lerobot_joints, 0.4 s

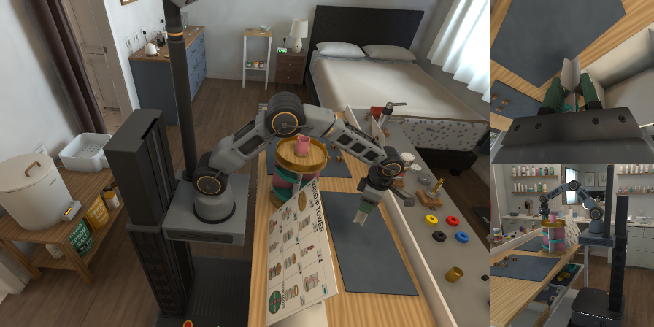R joints 2 34 83 0 62 28, 583 -16 249, 1 0 -100, -49 -87 0, 31. Torso joints 579. Base. Camera 196 -631 900, -4 77 -64, 100 7 3
{"j1.pos": 1.8, "j2.pos": 34.5, "j3.pos": 83.2, "j4.pos": 0.0, "j5.pos": 62.0, "j6.pos": 27.8, "grip.pos": 33, "t1.pos": 579.1, "forward.pos": 0.0, "left.pos": 0.0, "turn_left.pos": 0.0}

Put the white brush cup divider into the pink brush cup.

{"j1.pos": -5.9, "j2.pos": 22.1, "j3.pos": 91.4, "j4.pos": 0.0, "j5.pos": 66.4, "j6.pos": 39.4, "grip.pos": 27, "t1.pos": 579.1, "forward.pos": 0.0, "left.pos": 0.0, "turn_left.pos": 0.0}
